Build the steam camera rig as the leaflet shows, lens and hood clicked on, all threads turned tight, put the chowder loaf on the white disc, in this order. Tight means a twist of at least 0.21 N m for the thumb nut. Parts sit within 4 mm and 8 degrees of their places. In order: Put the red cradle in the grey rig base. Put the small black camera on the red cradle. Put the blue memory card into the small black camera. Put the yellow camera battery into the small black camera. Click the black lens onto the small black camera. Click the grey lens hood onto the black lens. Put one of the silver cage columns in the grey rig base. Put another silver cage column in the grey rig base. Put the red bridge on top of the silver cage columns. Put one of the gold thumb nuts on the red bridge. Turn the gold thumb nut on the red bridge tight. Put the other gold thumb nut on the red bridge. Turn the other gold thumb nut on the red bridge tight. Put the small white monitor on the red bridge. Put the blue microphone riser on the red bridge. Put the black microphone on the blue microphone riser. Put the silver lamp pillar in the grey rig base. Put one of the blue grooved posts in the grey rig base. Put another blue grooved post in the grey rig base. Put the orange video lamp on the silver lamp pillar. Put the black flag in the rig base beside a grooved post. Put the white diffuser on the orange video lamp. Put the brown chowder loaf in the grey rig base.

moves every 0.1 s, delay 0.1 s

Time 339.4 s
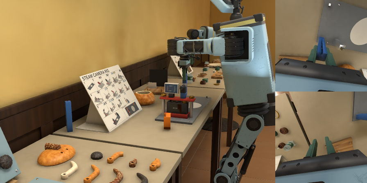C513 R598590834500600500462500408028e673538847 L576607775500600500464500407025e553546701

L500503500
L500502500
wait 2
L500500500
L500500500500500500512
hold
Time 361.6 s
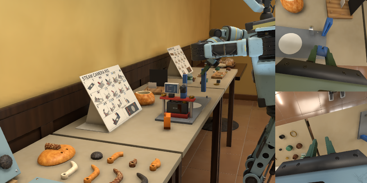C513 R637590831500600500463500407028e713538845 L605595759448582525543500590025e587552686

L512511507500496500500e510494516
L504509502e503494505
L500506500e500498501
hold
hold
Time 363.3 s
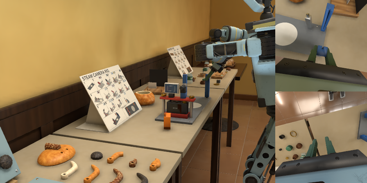C513 R637590830500600500463500407028e713538845 L609604762445581520535500594025e590553691

L501505500500500499500
L500504500
hold
hold
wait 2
L500500499500500500512
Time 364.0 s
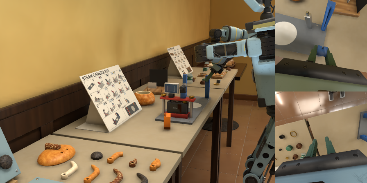C513 R637590830500600500463500407028e713538845 L609606762445581521535500594025e591554691

hold
hold
hold
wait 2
L500495500
L500489500
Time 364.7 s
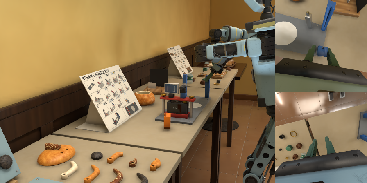C513 R637590830500600500463500407028e713538845 L609606762445581520535500594037e590554691

L500480500
L499473500500499500540e497482501
L497470497500499499540e496470499
L495472492499500499540e493470493
L489480480499499497532e487481480
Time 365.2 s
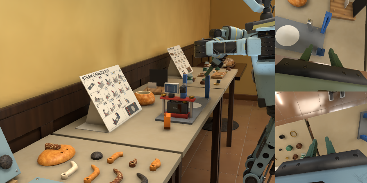C513 R637590831500600500463500407028e713538845 L608592761446582520534500594067e588542690

L482490466499498495500
L475493456499498495500
L472496451498497494500
L472497449498497494500e481498441
L472497449498497494500e486497438
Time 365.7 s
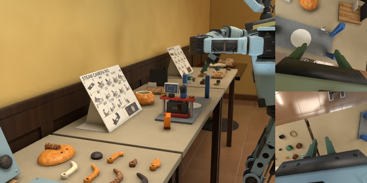C513 R637590830500600500463500407028e713538845 L596587739453587517531498595092e577541664

L471496449498497493500e491498437
L471496449498497493500e496499436
L472496449498497494500e502500437
L472495449498497494500e508498438
L472496449498497494500
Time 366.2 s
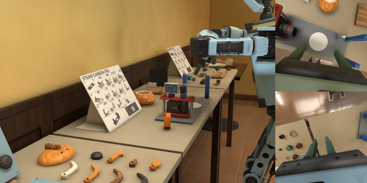C513 R637590830499600500463500407028e713538845 L581585711463592512526497597092e577540628

L471497449498497494500
L471496449498497493500
L472496449498497493500
L472496450498497494500
L471496450498497494500e522496465
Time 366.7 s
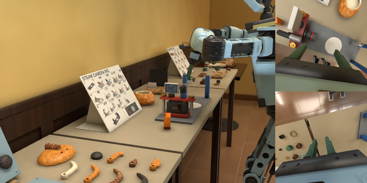C513 R637590830500600500463500407028e713538845 L566583682475597508520497598092e588541600

L471495449498497494500e522495469
L472495449498497494500e520497474
L472495449498497494500
L471496449497497494500
L472495449497497494500
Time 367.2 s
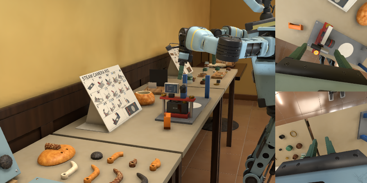C513 R637590830500600500463500407028e713538845 L551580654487599504515498599092e599539587

L472497450498497494500
L472502451498498494500
L474510453498498494500
L480525463498498496500
L487541475498498497500
